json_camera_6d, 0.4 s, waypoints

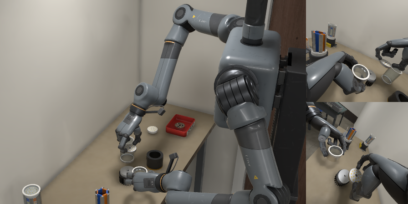R -91 178 1825, -2 87 49, -69 34 -64, 25, tips 17 18 108, 27 75 109, 6 45 64, -14 43 57. L -48 272 1739, -17 8 98, 98 -7 17, 49, tips 17 -13 124, 26 -79 124, 6 -78 125, -14 -42 57. Camera 1198, 3 -87 -50
{"right": {"position": [-0.091, 0.178, 1.825], "rotation": [0.722, 0.349, -0.597, -0.692, 0.338, -0.638], "gripper": 0.025, "thumb": [0.017, 0.018, 0.108], "index": [0.027, 0.075, 0.109], "middle": [0.006, 0.045, 0.064], "ring": [-0.014, 0.043, 0.057]}, "left": {"position": [-0.048, 0.272, 1.739], "rotation": [-0.082, -0.994, 0.068, 0.983, -0.069, 0.173], "gripper": 0.049, "thumb": [0.017, -0.013, 0.124], "index": [0.026, -0.079, 0.124], "middle": [0.006, -0.078, 0.125], "ring": [-0.014, -0.042, 0.057]}}

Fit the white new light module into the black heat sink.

{"right": {"position": [-0.101, 0.226, 1.822], "rotation": [0.883, 0.243, -0.401, -0.468, 0.419, -0.778], "gripper": 0.010, "thumb": [0.018, 0.025, 0.106], "index": [0.026, 0.068, 0.107], "middle": [0.006, 0.045, 0.064], "ring": [-0.013, 0.042, 0.058]}, "left": {"position": [-0.049, 0.272, 1.738], "rotation": [-0.081, -0.995, 0.064, 0.983, -0.069, 0.172], "gripper": 0.035, "thumb": [0.018, -0.036, 0.120], "index": [0.025, -0.066, 0.123], "middle": [0.006, -0.067, 0.121], "ring": [-0.013, -0.042, 0.057]}}
